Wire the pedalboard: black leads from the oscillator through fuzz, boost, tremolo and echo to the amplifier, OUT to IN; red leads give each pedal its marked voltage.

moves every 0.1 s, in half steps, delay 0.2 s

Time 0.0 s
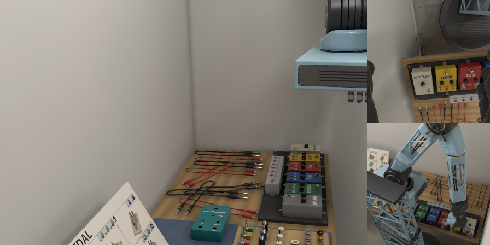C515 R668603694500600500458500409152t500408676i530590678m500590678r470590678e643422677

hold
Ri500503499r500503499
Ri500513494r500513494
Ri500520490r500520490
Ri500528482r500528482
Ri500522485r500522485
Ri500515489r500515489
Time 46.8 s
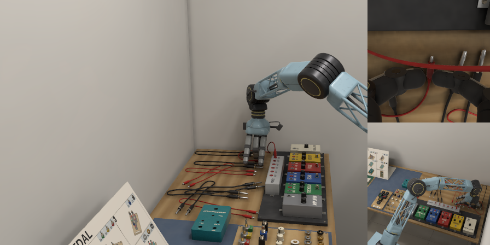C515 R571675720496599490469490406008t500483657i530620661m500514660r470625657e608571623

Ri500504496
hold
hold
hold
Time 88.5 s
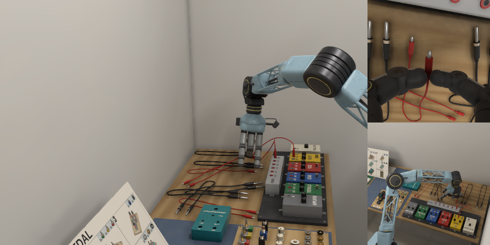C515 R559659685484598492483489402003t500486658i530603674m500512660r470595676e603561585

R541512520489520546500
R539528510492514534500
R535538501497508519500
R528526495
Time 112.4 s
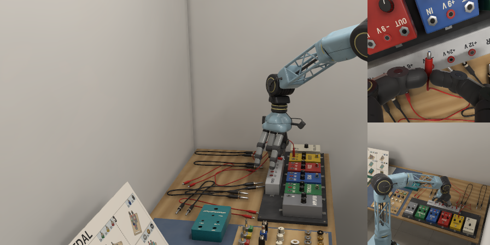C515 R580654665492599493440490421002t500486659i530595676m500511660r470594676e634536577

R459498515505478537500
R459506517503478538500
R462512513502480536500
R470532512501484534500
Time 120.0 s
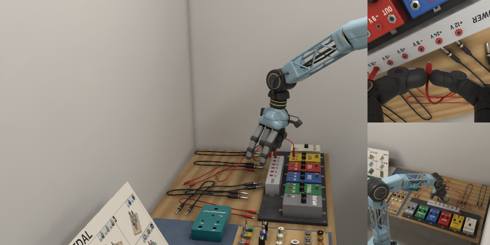C515 R575647662488599511430499429002t500486659i530595676m500511661r470595676e652528577

hold
hold
hold
hold
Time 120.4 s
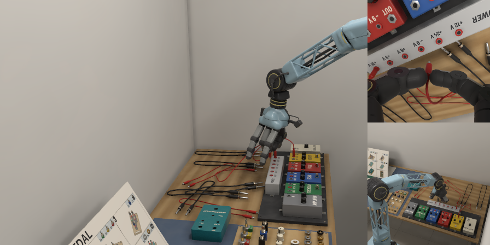C515 R575647662488599511430499429002t500486659i530595676m500511661r470595676e652528577

hold
hold
hold
hold
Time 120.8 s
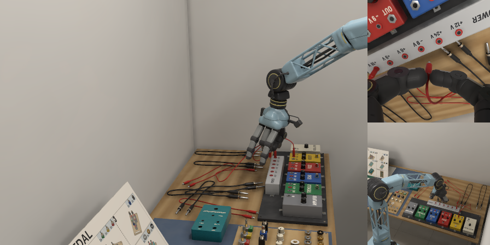C515 R575647662488599511430499429002t500486659i530595676m500511661r470595676e652528577

hold
hold
hold
hold
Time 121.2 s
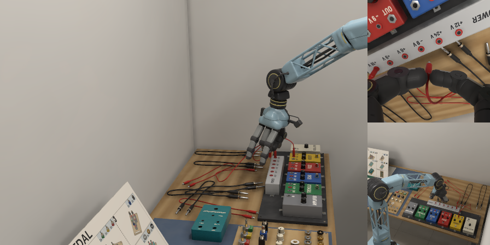C515 R575647662488599511430499429002t500486659i530595676m500511661r470595676e652528577

hold
hold
hold
R499512498
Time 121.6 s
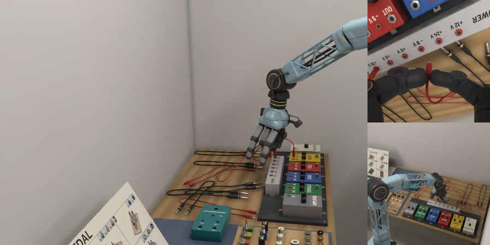C515 R575647662488599511430499429002t500486659i530595676m500511661r470595676e652528577

R501524497
R499532498502502499500
R499530498503502501500
R500520496
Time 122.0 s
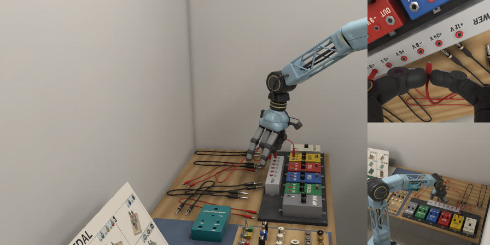C515 R575650661488599511430499429002t500486659i530595676m500511661r470595676e650528577

hold
R500498500
hold
hold
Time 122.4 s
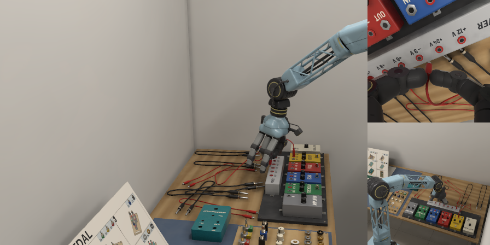C515 R575655661488599512429500429002t500486659i530595676m500511661r470595676e649529577

hold
R503500501501500497500
R506500504
R507502506498500496500
R510502509498500494500
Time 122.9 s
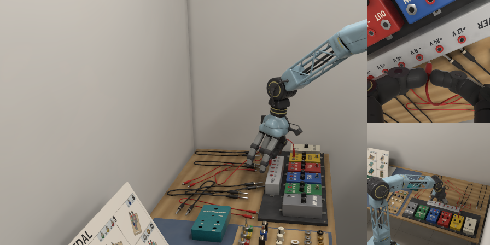C515 R575654661488599512429500429002t500486659i530595676m500511661r470595676e648529576

R508502508
R509500507500500496500
R509502507498500496500
R503506503498500496500
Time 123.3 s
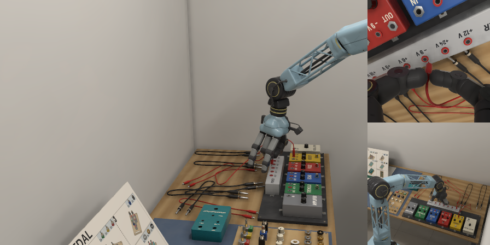C515 R577655662491599511429502429002t500486659i530595676m500511661r470595676e647530577

R501510502
R497510503
R498510505e486506497
R497508503e487506495
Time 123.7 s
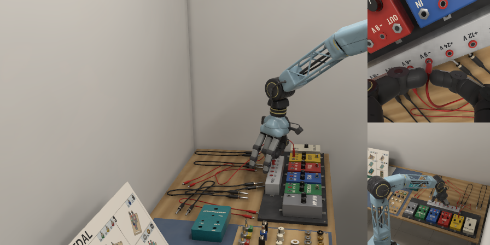C515 R578656663494599511429503429002t500486659i530595676m500511661r470595676e645530577

R498508501e492504497
R499512498
R499514498
R499516498
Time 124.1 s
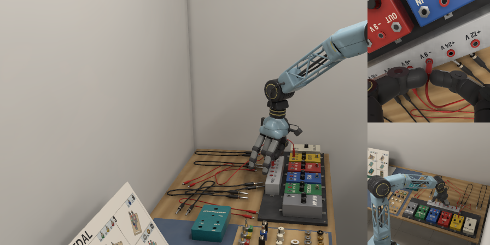C515 R578657664494599511429503429002t500486659i530595676m500511660r470595676e643531577

R500498500
hold
hold
R499500498
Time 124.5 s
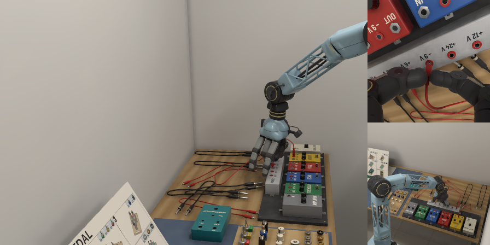C515 R578658664494599511429503429002t500486659i530595676m500511661r470595676e642532577

hold
hold
hold
R499492498
